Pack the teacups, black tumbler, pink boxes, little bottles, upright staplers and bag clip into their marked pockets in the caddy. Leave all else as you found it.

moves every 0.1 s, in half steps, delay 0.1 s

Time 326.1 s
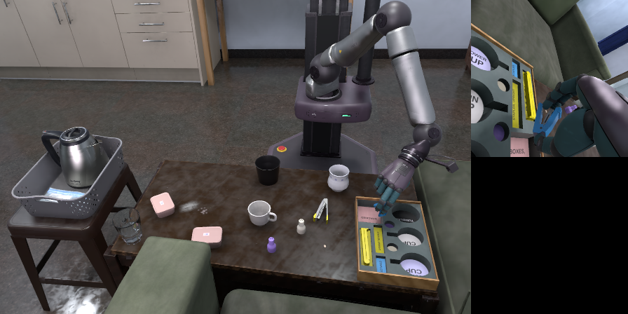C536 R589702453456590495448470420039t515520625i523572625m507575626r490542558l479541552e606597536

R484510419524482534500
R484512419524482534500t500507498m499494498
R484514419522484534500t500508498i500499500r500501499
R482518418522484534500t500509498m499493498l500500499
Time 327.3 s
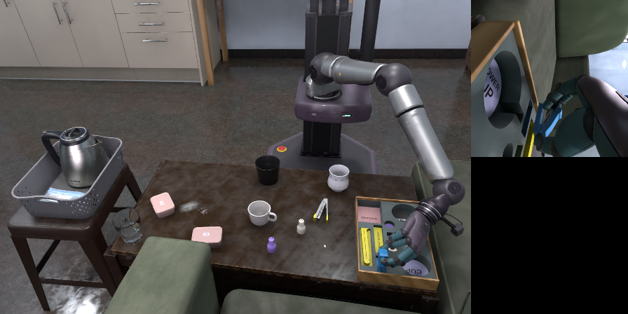C536 R582711420422562506478482404038t515521624i523572625m507575626r490543556l478541551e605632515

Rt499506499r500500501l500500501
Rt499505499
R500498502t499506499r500499502
R500500502500500496500l501499501
R498500502501498490500t500507499
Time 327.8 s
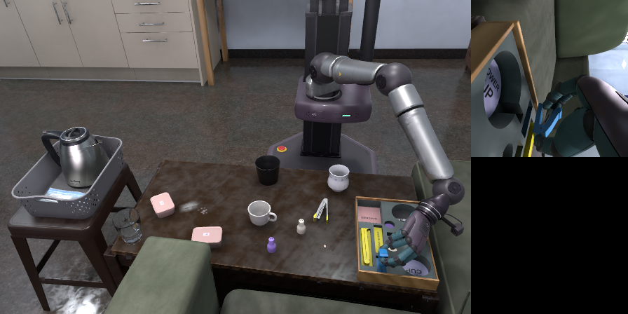C536 R582711420422562506478481404039t515520624i523572625m507575626r490542558l478541552e605631515

R496502502499496484500
R496502502500494478500r500501499e486470501
R498508502500496478500l500501500
R498512502501496484500
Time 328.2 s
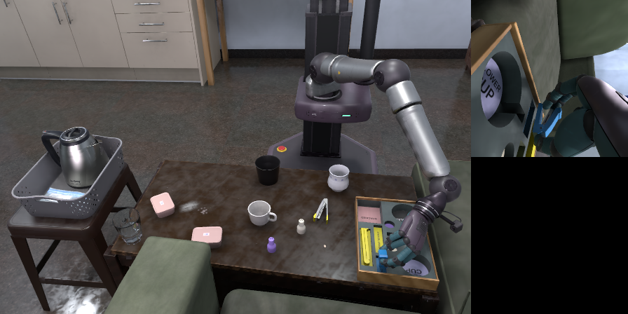C536 R582712420427568504479483404039t515520624i523572625m507575626r490542558l479540553e603628515

R498516502501498492500t500504499m500496499
R500512502t500501500m500499500r500499500l500499500
Rt500498500i500502500m500502500
R500500500t500496500i500504500m500504500
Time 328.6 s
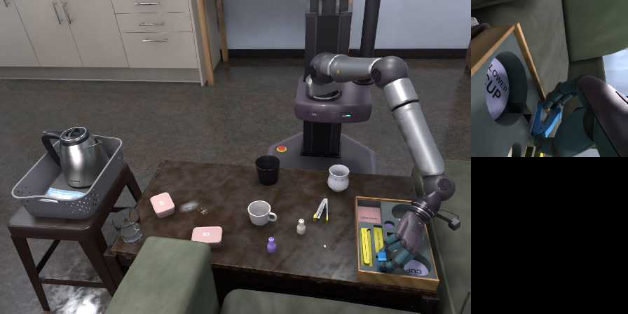C536 R582715420432573503479485403040t515519624i523572625m507575626r490542558l478541553e602627515

Rt500494500i500508500m500507500r500500501l501500501
Ri500509500m499505499r500500502l501499504
Ri501508500m499502499r500497504
Ri500502500r500497504l500500503
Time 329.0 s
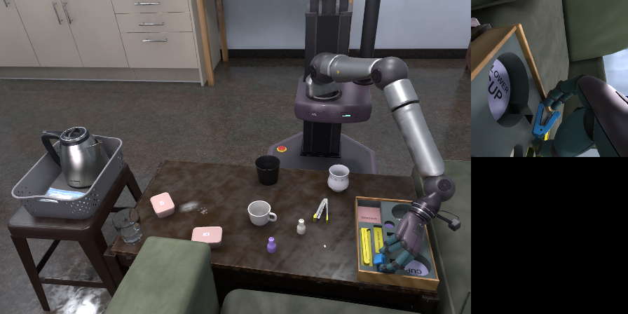C536 R582715420432573503479485403052t515514624i523579625m507582625r490541560l479540555e602627515

Ri501502500m500499500r500498503l500500503
Rr500500502l500500502
R498498502l500500502
Rr500501501
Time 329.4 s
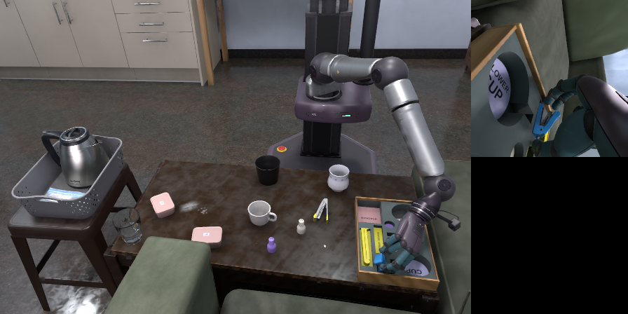C536 R582715420432573503479485403053t515513624i524581625m506581625r491539563l479539558e602627515

Rr500501501l500500501
Rr500501501
Ri500500501r500500502
hold
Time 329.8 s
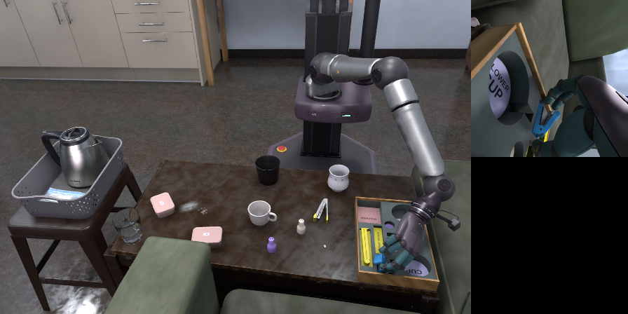C536 R582715420432573503479485403053t515513624i524581625m507581625r491540565l478539559e602627515

R498498500
hold
Rr499501500
Ri500500499
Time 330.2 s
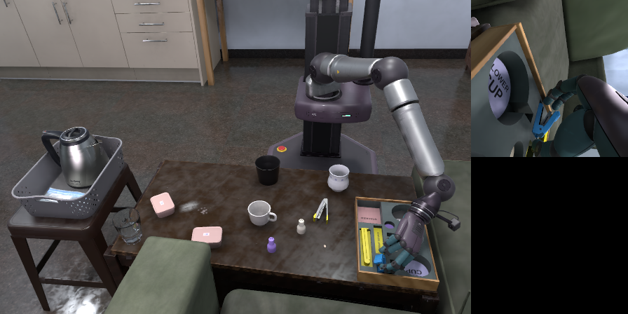C536 R582715420432573503479485403053t515513624i524581626m507581625r491540566l478539559e602627515

hold
R500496502
R506480502
R512458501
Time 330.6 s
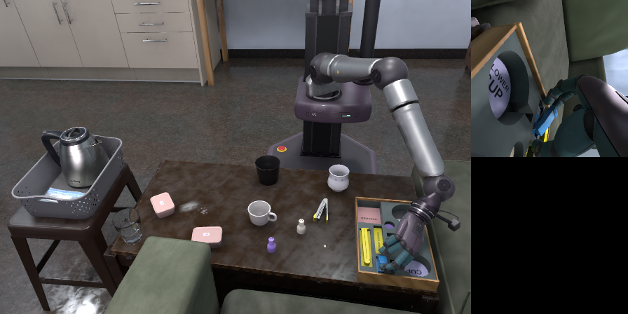C536 R581715420432573504479485403053t515513624i524580625m507581625r490540566l478539560e601626515

R514424501
R510398501
R504384502e490436525
R500382502e488438525
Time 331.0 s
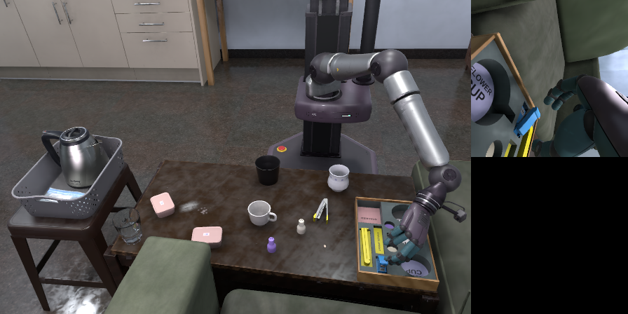C536 R584704420432573503479485403053t515513624i524580625m507581625r490540566l478539560e601620517

R500400502e490450523
R500422502
R500454502
hold
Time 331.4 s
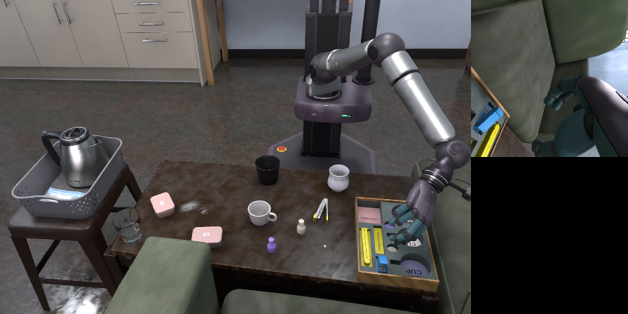C536 R584686420432573503479485403053t515513624i524580625m507581625r490540566l478539560e598609522

hold
hold
R498498500
R496498500
R488500501498502498500
